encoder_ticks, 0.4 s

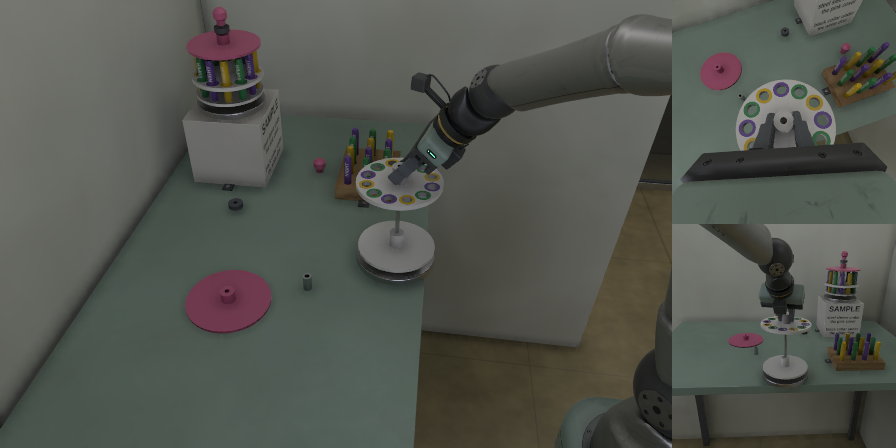R joints 53 7 -2 115 45 35 -72, 411 -372 200, 60 -16 -78, -26 -96 0, 24. Torso joints 464. Base. Camera 378 486 767, 13 -77 -62, -99 -16 -2
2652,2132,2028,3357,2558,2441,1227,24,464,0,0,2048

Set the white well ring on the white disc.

2655,2142,2031,3366,2576,2428,1205,16,464,0,0,2048
